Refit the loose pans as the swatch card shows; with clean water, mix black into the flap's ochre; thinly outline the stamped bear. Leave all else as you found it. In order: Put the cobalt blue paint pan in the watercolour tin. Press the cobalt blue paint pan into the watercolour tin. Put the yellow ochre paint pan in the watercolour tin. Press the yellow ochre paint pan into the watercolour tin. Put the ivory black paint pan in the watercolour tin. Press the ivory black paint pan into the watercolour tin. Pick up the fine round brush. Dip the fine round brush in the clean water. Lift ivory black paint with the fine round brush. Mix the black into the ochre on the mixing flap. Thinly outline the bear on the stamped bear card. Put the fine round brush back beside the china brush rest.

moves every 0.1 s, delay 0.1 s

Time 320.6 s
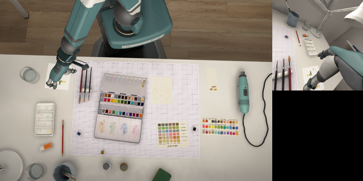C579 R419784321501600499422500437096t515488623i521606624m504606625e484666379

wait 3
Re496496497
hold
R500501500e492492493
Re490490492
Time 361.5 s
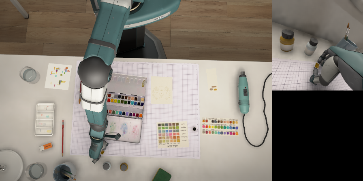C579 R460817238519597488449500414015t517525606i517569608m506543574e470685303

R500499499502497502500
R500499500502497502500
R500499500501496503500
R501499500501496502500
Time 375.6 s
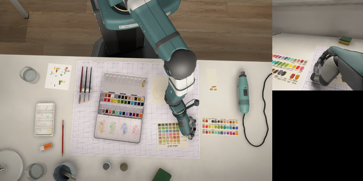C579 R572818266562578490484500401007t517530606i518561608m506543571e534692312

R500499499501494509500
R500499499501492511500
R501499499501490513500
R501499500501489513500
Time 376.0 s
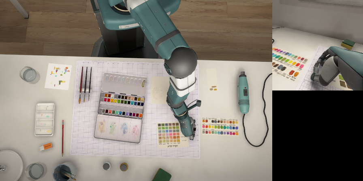C579 R571818266554584495492499400007t517530606i518561608m506543570e534689312

R501499500500488513500
R501499499500488513500
R501499499499488512500
R501500500499487511500
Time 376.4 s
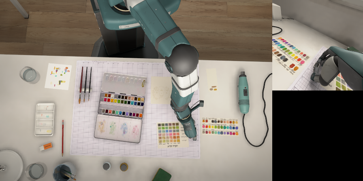C579 R571818266536593503509500400007t517530606i518561608m506543570e534685313

R501500500498487511500
R501500500497487511500
R501500500497486510500
R501500500497486510500
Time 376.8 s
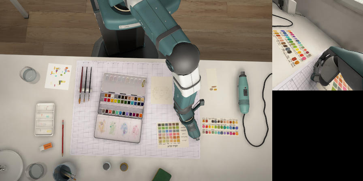C579 R571818266519598505529500404007t518530606i518561608m506543570e534683313

R501500500496486510500
R501500500496486509500
R501500500495486509500
R501500500495486508500
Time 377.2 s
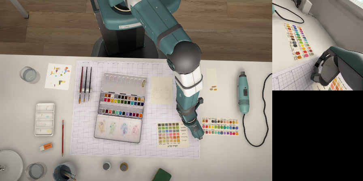C579 R571818266502600501551500414007t518530606i518561608m506543570e535683314

R501500501495487508500
R501500501495488507500
R500500501495491505500
R500501500497493503500
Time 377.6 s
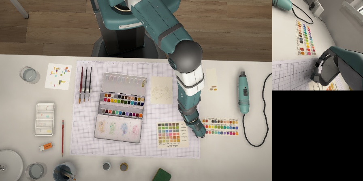C579 R571817265491599493566500425007t518530606i518561608m506543570e536682314

R500501500498496502500
hold
R500500500
hold
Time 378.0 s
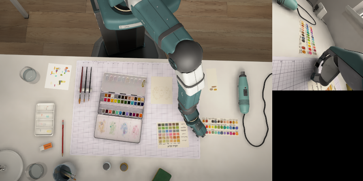C579 R570818265489599490570500428007t517530606i518561608m506543570e536682315

hold
Ri500499500
Rt500499500i500501500
Rt500496500i500503500
Rt499494500i499505500
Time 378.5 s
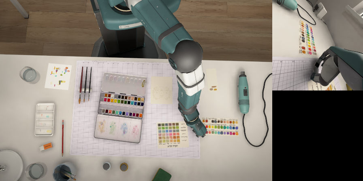C579 R570818265489599490570500428007t517530606i518561608m506543570e536682315

Rt499494501i499507500m500500502
Rt500499500m500500503
Ri500502499
Rm500500502
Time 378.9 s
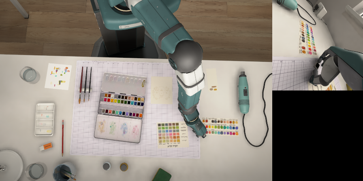C579 R570818265489599490570500428017t517524607i517568608m506543572e536682314

hold
hold
R500499500501501499500
R500499500502503499500
R500499500502503498500
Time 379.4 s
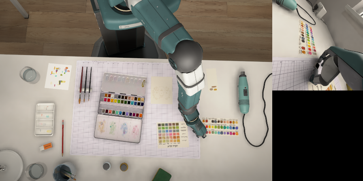C579 R570817265490599491569500427015t517526606i517568607m506543574e536682315

R500499500501503498500
R500499500501503498500
R500498500501503498500
R500499500501503499500
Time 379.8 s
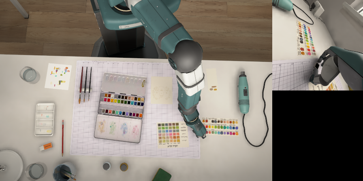C579 R571817266492599493565500424015t517526606i517568607m506543574e536682314

R500499500502502499500
R500499500501502499500
hold
R499500500500500500500
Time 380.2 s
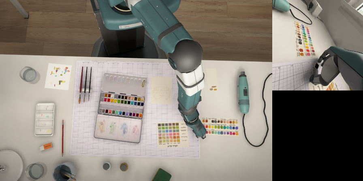C579 R571817266494600495563500422015t517526606i517568607m506543574e536681314

hold
R500500500t500504500i500496500
hold
Rt500504500i500496500
Ri500496500
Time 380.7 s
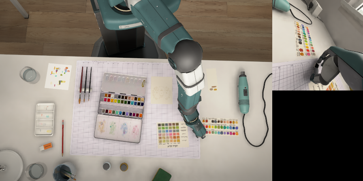C579 R571817266493600495563500422010t517529606i518565607m506543574e536681314

Rt500502500i500496500
Rt500502500i500495500
Rt500503500i500495500
Rt500499500i500499500
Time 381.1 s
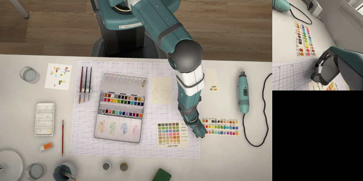C579 R571817266493600495563500422006t517531606i518561608m507543574e536681314

Rt500501499i500498499m500500499
Rt501503498i501497498m500500497
Rt501504498i501496498
Rm500500497
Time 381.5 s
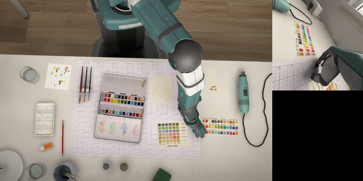C579 R571817266493600495563500422006t518531606i518561608m507543572e536681314

Rm500500497
Rm500500497
Rm500500497
R500499500
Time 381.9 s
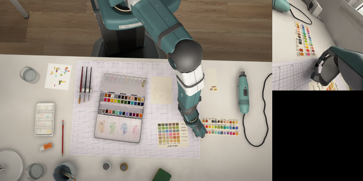C579 R571817266493600495563500422006t518531606i518561608m507543568e536681314

R500492500m500500497
R499485500
R496480501499500500500
R492478503498501499500m500501499
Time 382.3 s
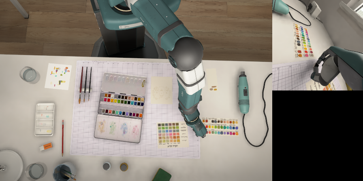C579 R570812266494600495563500422006t518531607i518561608m507543565e536678315

R481480508495503496500
R470484514491504494500
R461488518488505493500
R455489520486506493500
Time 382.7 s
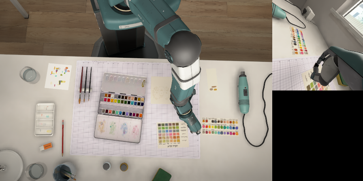C579 R561804270500599485559488420006t518532606i518561608m507544564e532670315

R453490521486507493500
R453490521486508493500
R452492521488508494500
R451494521490509496500
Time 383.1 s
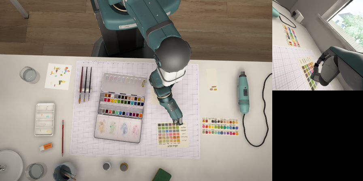C579 R542799278507593465548466419006t518532606i518561608m507544564e525670311

R451496520493510498500
R451499520496510499500
R451501520500511500500
R452503519503512501500
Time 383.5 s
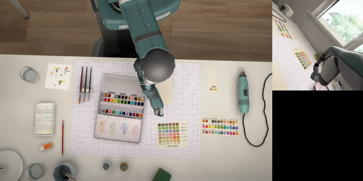C579 R521797287504590456535458416006t518532606i518561608m507544564e515677306

R453505519507513501500
R454507518510513502500
R457508515512513502500
R460509514513512501500
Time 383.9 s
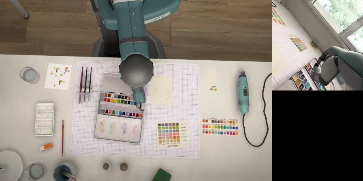C579 R501800295495594467519468407006t518532606i518561608m507544564e500678302

R462509514513512500500
R463508513513512500500
R465507512513512499500
R466508511512512499500
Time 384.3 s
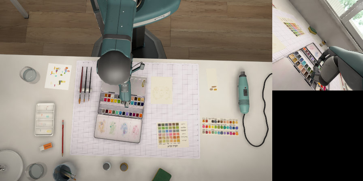C579 R486804302491599487501487401006t518532606i518561608m507544564e485674303

R472509509509510499500t499503499
R479511507507507499500
R488514505
R495515502502501500500
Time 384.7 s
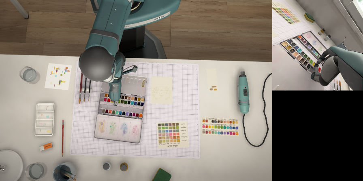C579 R476808306493600500488500401006t518531607i518561608m507544564e473672305

R498510500
hold
hold
hold
R500502499499500500500
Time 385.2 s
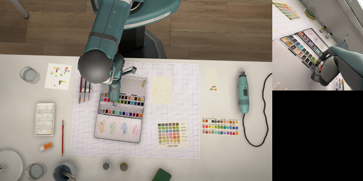C579 R475812306493600502487501401006t518531607i518561608m507544564e472676304

R499503499499500501500
R499504499
R500504500
R501504500500500500500
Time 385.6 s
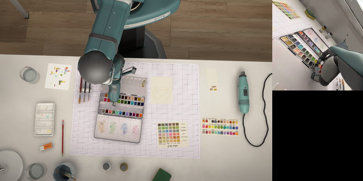C579 R475813306492600501488500401006t518531607i518561608m507544564e471677304

R500503500
hold
hold
hold
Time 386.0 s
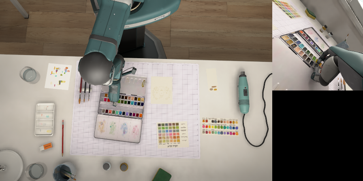C579 R475814306492600501488500401006t518531607i518561608m507544564e471679304

hold
Rt500502499i500498499
Rt501500500i500499500
Rt500498500i500502500
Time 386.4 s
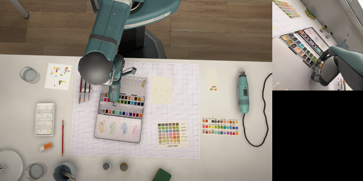C579 R474814306492600501488500401006t518531607i518561608m507544564e471679304

Rt500496500i500504500
Ri499505500m500500501
Rm500499505
Rm500499507
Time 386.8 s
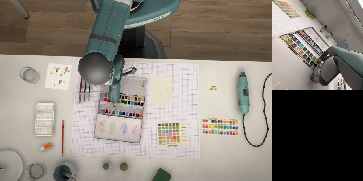C579 R475814306492600501488500401011t518528607i518564608m507544565e471679304

Rt500501500m500500506
R500499500m500500505
hold
R500499500
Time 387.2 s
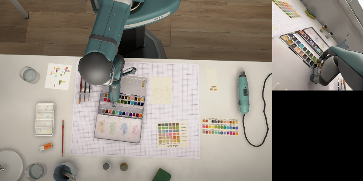C579 R475814306492600501488500401011t518528607i517566608m507543572e471679304

hold
hold
hold
R499501501
R498501501
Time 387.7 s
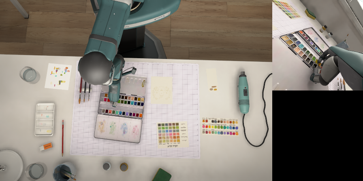C579 R474814306492600501488500401011t518528607i517566608m507543574e471678304

hold
R499500500500499500500
hold
R500500500500500500500
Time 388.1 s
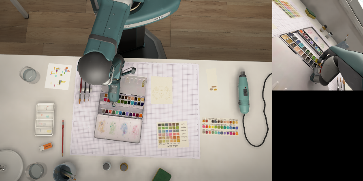C579 R474814306491600501488500401011t518528607i517566608m507543574e471679304

Rt500505500i501495500
hold
Ri501494500
Rt500501500i501494500
Rt500499498i500498498
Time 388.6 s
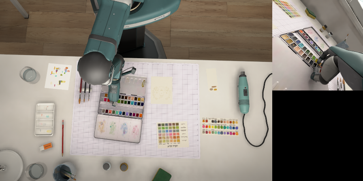C579 R474814306491600501488500401005t518532607i518562608m507543574e471679304

Rt500501497i500497497m500500497
hold
Rt500504499i500497499m500500497
Rm500500497
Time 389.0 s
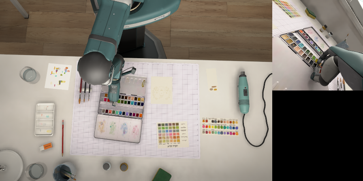C579 R474814306491600501488500401006t518531606i518560607m507543572e471679304

Rm500500497
Ri501496499m500500497
hold
R500498500m500500497
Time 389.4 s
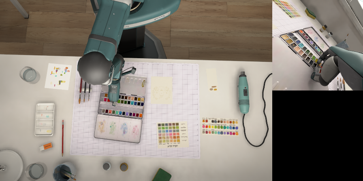C579 R474814306491600501488500401005t518532607i518561608m507543568e471679304

R500494500
R500491500
R500489500m500501499
R500488500
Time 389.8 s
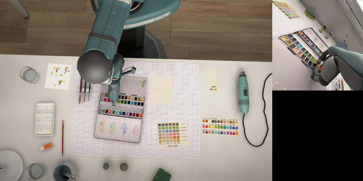C579 R474812306491600501488500401005t518532607i518560608m507543565e471676304

R500488500
R500492500
hold
hold
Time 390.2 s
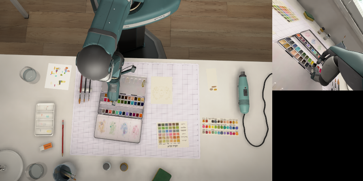C579 R474807306491600501488500401006t518532607i518560608m507544565e471671306

hold
R493500494500502500500
R484500487500504500500
R474500479500507500500
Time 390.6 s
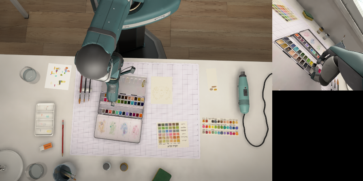C579 R472807304491600501486500401006t518532607i518560608m507544565e471671306

R468500475500508499500
R465500472500509499500
R463500471500508499500
R463500472500507500500
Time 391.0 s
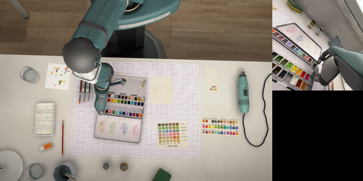C579 R459807293493600502474500403005t518532607i518560608m507544565e463667310

R464500473500506500500
R470503477500505500500
R477507483500504500500
R486513491
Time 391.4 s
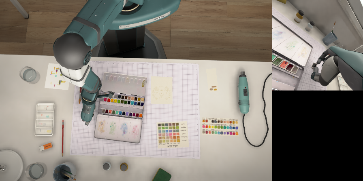C579 R445808282494600503466501406005t518532607i518560608m507544565e457667312

R494516497
R497514500
R497509502
R496505503499500501500
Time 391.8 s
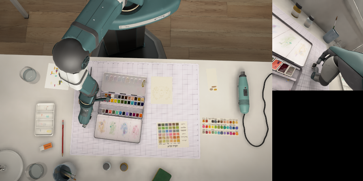C579 R442815280494600503465501406006t518532607i518560608m507544565e454673311

R495505502500500501500
R495506502
R496505502500500501500
hold
